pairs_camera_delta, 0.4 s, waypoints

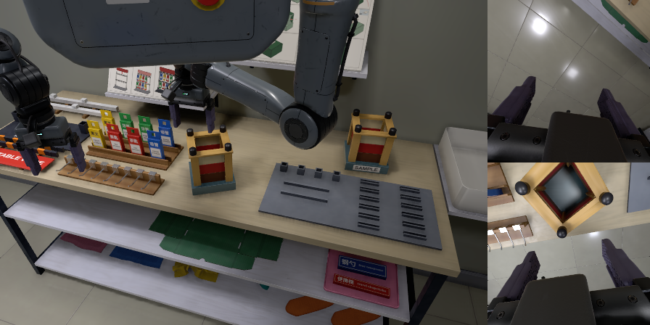R -142 -108 978, 1 79 61, 96 17 -23, 94. L -441 10 822, 1 79 61, 99 -8 9, 94. Base. Camera 1555, -1 -79 -61

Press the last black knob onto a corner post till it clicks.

R: position x=+10 y=-19 z=-13 rotation rx=-0.2 ry=+0.1 rz=-0.1 | L: position x=+0 y=+0 z=+0 | base forward=+0 left=+0 turn_left=+0.0
